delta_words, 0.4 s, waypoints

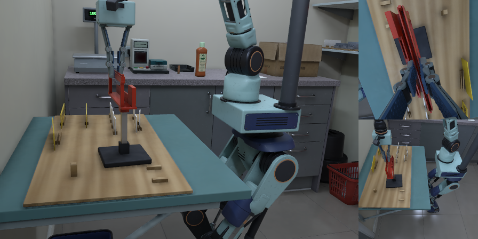R -170 114 922, 1 100 -4, -94 0 -35, 9. Base. Camera 380, 1 26 97, 100 -5 0

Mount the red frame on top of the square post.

R right 3 down 12 away 1 tipleft 1 close 9 B500500500
